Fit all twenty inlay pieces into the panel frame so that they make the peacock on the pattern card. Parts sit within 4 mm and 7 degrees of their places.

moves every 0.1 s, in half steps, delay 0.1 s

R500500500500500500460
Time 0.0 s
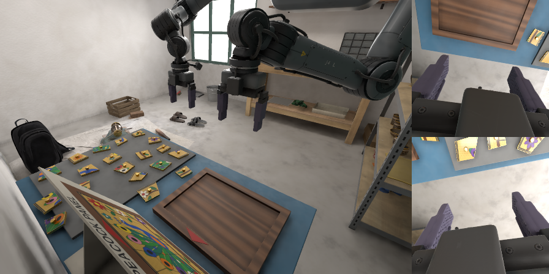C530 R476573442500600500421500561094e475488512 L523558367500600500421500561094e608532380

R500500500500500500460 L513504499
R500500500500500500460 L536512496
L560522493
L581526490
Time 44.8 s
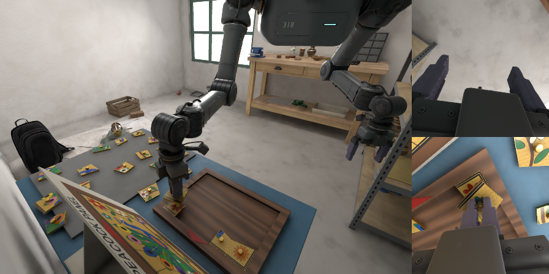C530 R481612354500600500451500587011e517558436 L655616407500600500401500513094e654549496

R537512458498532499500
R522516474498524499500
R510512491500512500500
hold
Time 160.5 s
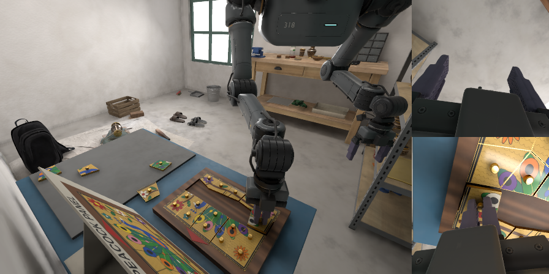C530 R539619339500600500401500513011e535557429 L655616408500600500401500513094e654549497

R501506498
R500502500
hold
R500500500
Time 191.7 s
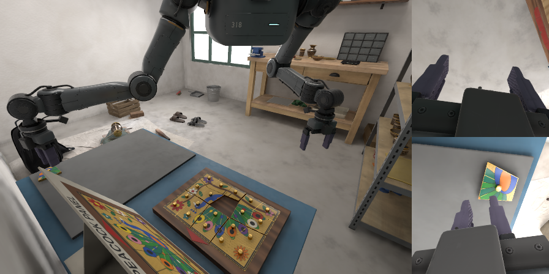C530 R359611390500600500407500538029e439549431 L616616428500600500401500487094e592549514

R479506505
hold
hold
hold
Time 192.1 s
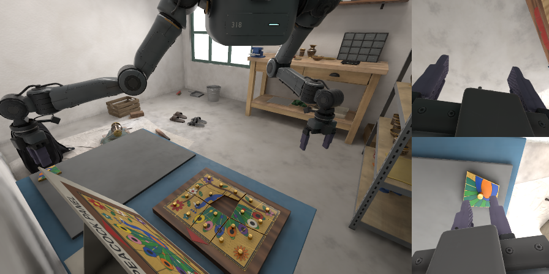C530 R352612392501600500408501539029e433545430 L616616428500600500401500487094e593549514

R500514500
R500526500
R502534501
R502536501
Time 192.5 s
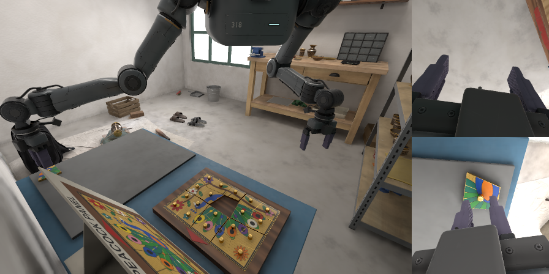C530 R353615392500600500408500539029e432545431 L617616428500600500401500487094e593549514

R500530500
R498520499
R500510500
hold
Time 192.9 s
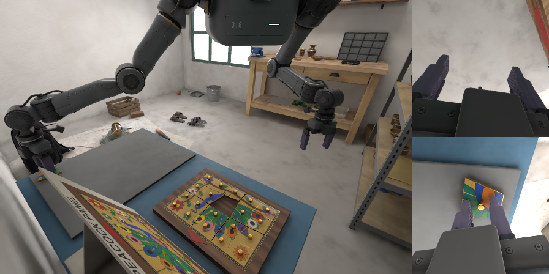C530 R353621392500600500408500539029e431544430 L617616428500600500401500487094e593549514

hold
R500500500500500500471
hold
hold
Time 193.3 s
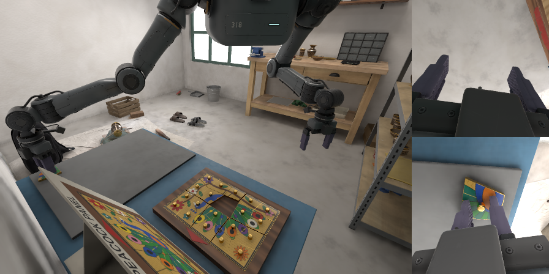C530 R353622392500600500408500539029e431544430 L617616428500600500401500487094e593549514

hold
hold
hold
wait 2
R505476498
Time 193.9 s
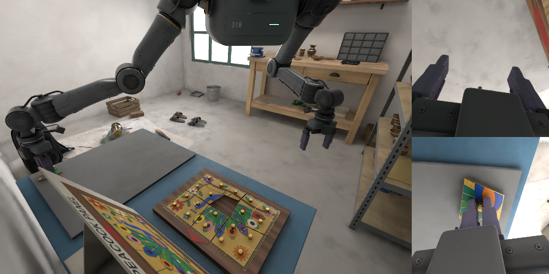C530 R353622392500600500408500539011e431544430 L617616428500600500401500487094e593549514

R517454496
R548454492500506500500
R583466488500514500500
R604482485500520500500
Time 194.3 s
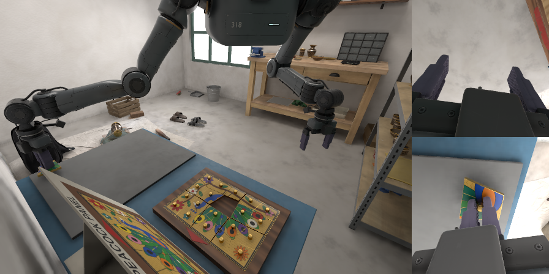C530 R358614391500600499409500541011e438549431 L616617428500600500401500487094e593549514

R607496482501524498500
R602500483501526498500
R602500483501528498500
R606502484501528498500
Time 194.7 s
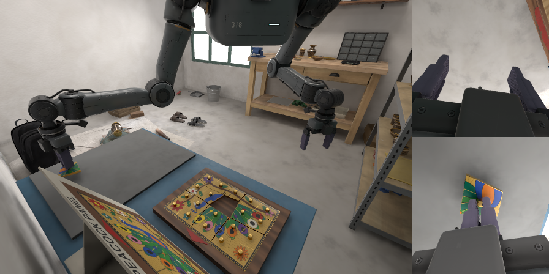C530 R380611387499600499417500556000e458559435 L617616428500600500401500487094e593549514

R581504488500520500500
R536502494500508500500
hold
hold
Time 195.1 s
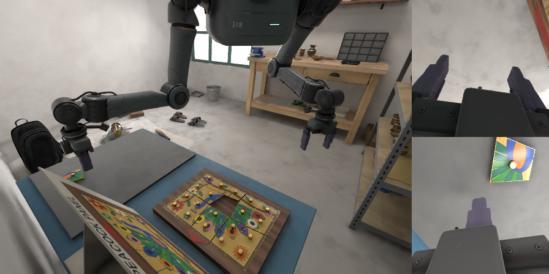C530 R397612384499600500426500568000e469562440 L617616428500600500401500487094e593549514

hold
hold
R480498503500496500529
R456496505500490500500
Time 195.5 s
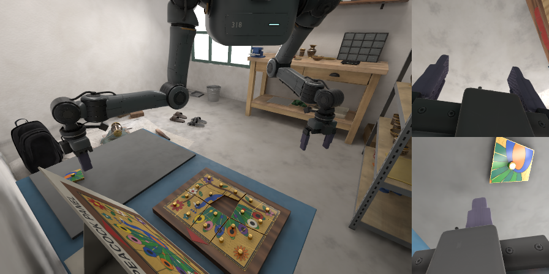C530 R397612384500600500426500567000e469562440 L617616428500600500401500487094e593549514

R437496504500486500500
R430498504500484500500
R443504504500486500500
R463508503500490500500
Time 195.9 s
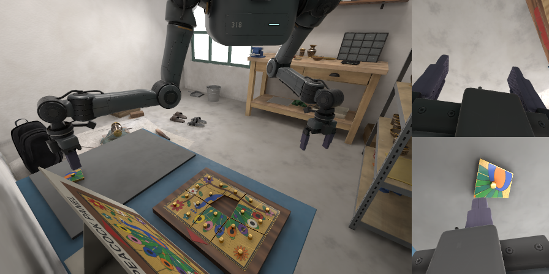C530 R384611385500600500420500560006e460560435 L617616428500600500401500487094e593549514

R482506502500494500500
hold
hold
hold
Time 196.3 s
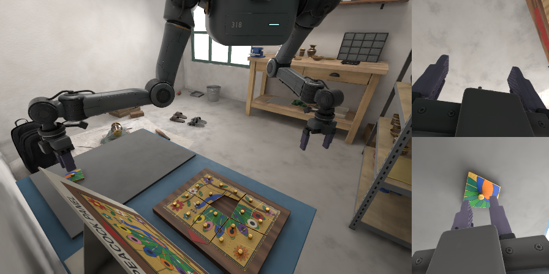C530 R379612386500600500417500556029e456558434 L617616428500600500401500487094e593549514

R499512502
R499526502
R502534501
R500534500
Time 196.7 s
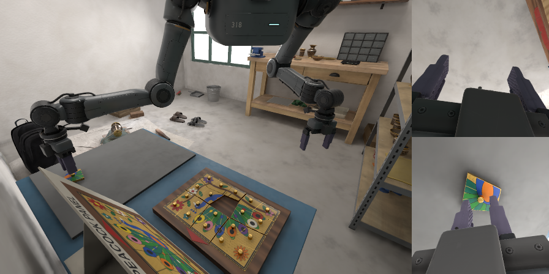C530 R379616386500600500417500556029e456558434 L617616428500600500401500487094e593549514

R500528500
R500520500
hold
R500502500502500501500
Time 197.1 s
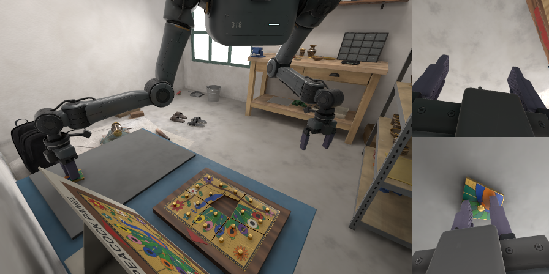C530 R379622386500600500417500556029e455558435 L617616428500600500401500487094e593549514

R500500500502500501471
R500500500500500500500
hold
hold
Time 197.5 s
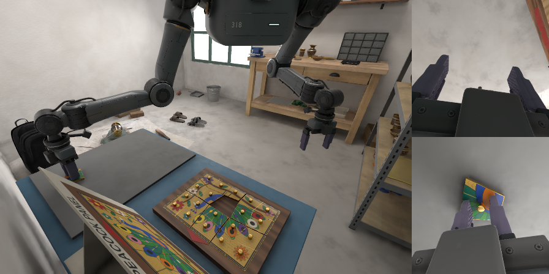C530 R379622386500600500417500556029e455558435 L617616428500600500401500487094e593549514

hold
hold
hold
hold
R504476500
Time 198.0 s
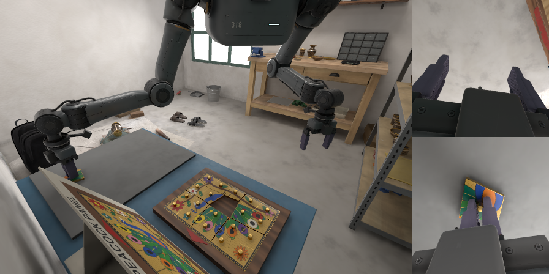C530 R379622386500600500417500556011e455558435 L617616428500600500401500487094e593549514

R516454497
R545454493500506500500
R579466489500514500500
R599482486501520498500
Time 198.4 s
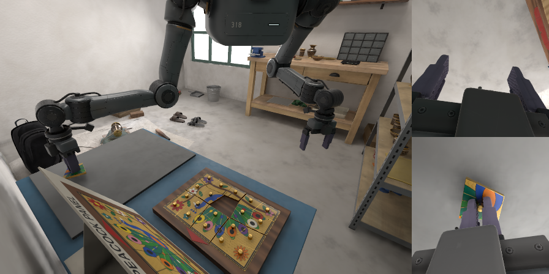C530 R386613385499600500419499559011e460560436 L616617428500600500401500487094e593549514

R603494487501524498500
R601498486500526500500
R601500486500526500500
R602502485501526498500
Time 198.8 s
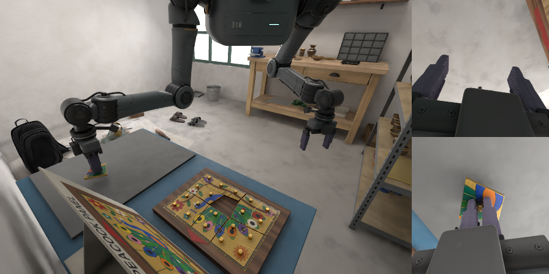C530 R409611382499600500431499573011e473563443 L617616428500600500401500487094e593549514

R602502485501526498500
R602500485500524500500
R602500485500524500500
R601500482498526499500
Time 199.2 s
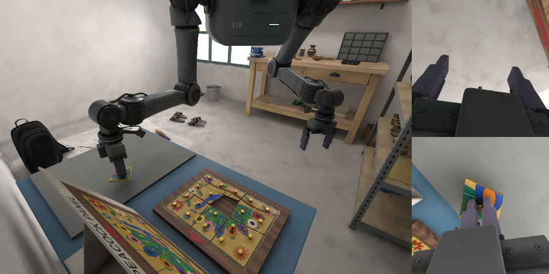C530 R432612378499600501447499585011e480564453 L617616428500600500401500487094e593549514

R599500479498526499500
R599500479501526498500
R600498478501526498500
R599498475500526500500
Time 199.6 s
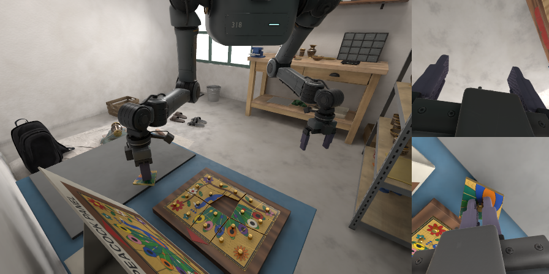C530 R455612373500600500465499594011e480564459 L617616428500600500401500487094e593549514

R598500472500524500500
R598500471499524497500
R599500469499526497500
R598500471500526500500
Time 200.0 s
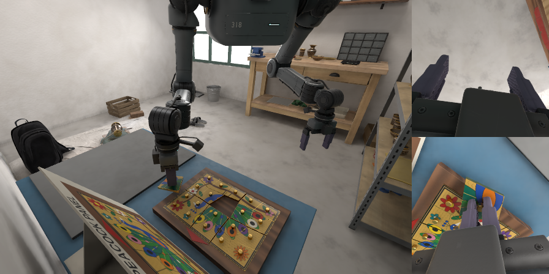C530 R477612367500600500484500599011e477564457 L617616428500600500401500487094e593549514

R598498471500526500500
R597498468500526500500
R597500468500526500500
R594502471498524499500
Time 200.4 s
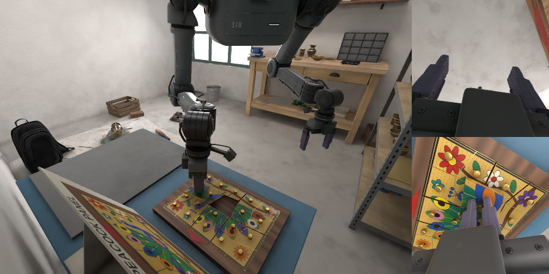C530 R499612360499600501505499600011e476564447 L617617428500600500401500487094e593549514

R586506475499524497500
R565514481501522498500
R541516488500516500500
R519510494500508500500
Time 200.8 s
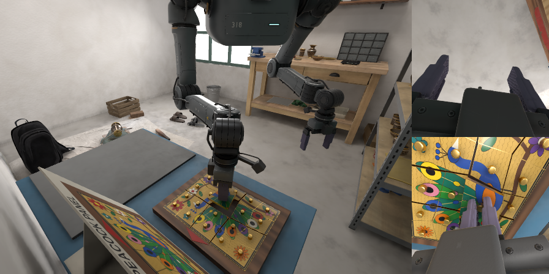C530 R516614355500600501522499598011e482563437 L617616428500600500401500487094e593549514

hold
R498500499
hold
R500500500
hold
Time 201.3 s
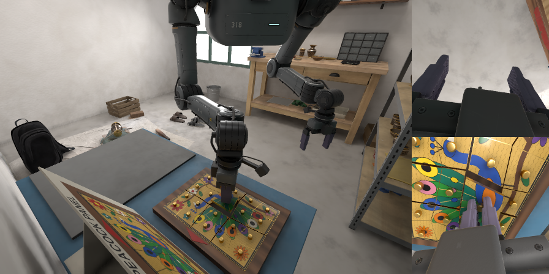C530 R517615354500600501524499597011e484563436 L617616428500600500401500487094e593549514

R500504500
R498512499
R497518501497500501500
R499522502
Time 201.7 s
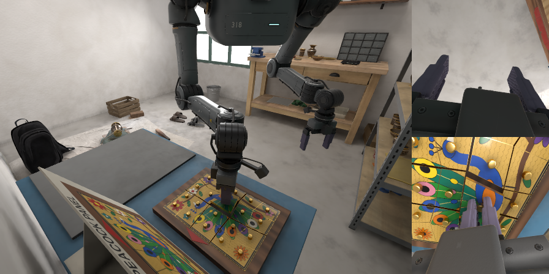C530 R517617354500600500524500597011e484563436 L617616428500600500401500487094e593549514

R500520500
R500514500
R498508499500500500518
hold
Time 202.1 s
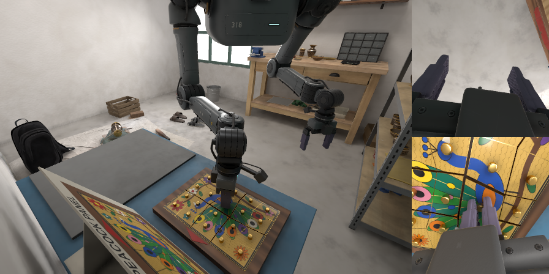C530 R517621354500600500524501597011e486563437 L617616428500600500401500487094e593549514

R500500500
hold
hold
hold
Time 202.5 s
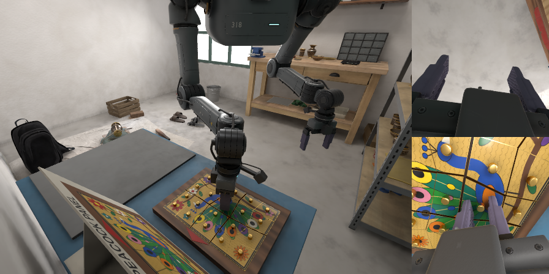C530 R516621354500600500524500597029e486563437 L617616428500600500401500487094e593549514

hold
hold
R500480500
R500456500
R501432496
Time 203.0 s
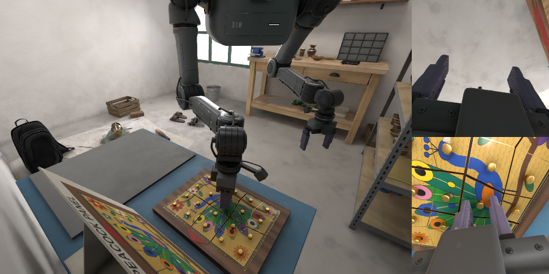C530 R517618355500600500524501597029e485563437 L617616428500600500401500487094e593549514

R505418493500500500540
R509412488501500498540
R514412484503500499540e492490459
R518418481502500501540
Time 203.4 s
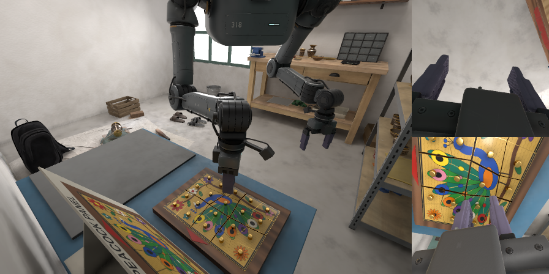C530 R518600353500600499524501597030e479562431 L616617428500600500401500487094e593549514

R518428479500500500540
R514448484500500500540e520492475
R512470490502500501528e540500502
R512480492e566506523
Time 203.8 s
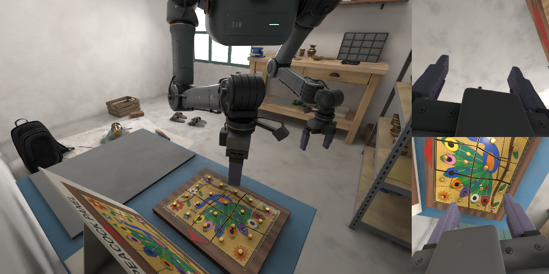C530 R521586349500600500524501597069e480559423 L616616428500600500401500487094e593549514

R507488494e565504526
R501496498e533502514
hold
hold
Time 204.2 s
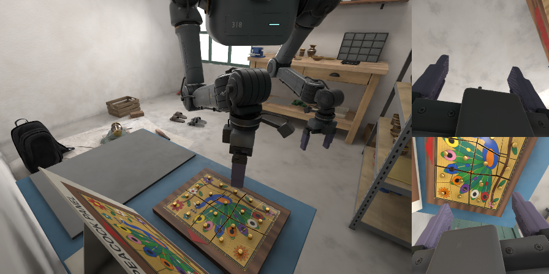C530 R523584348500600500524500597094e491560427 L617617428500600500401500487094e593549514

hold
hold
hold
hold
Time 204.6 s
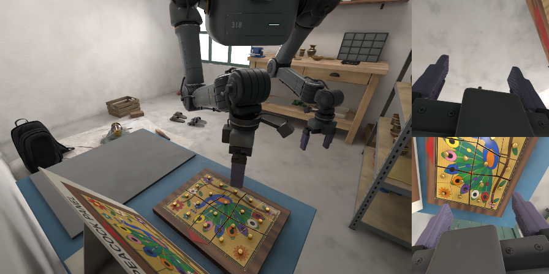C530 R522584348500600500524500597094e491560427 L617616428500600500401500487094e593549514

hold
hold
hold
hold
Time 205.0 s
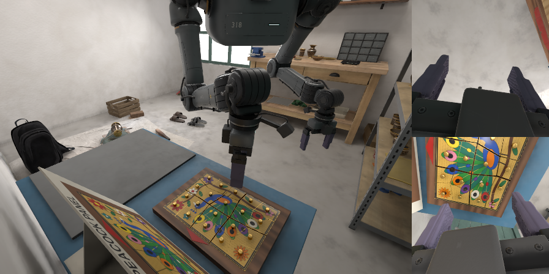C530 R522584348500600500524500597094e491560427 L617616428500600500401500487094e593549514

hold
hold
hold
hold
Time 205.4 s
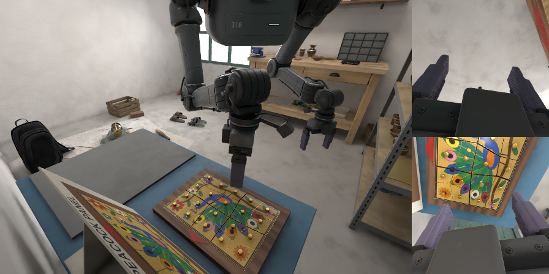C530 R522584348500600500524500597094e491560427 L617616428500600500401500487094e593549514

done
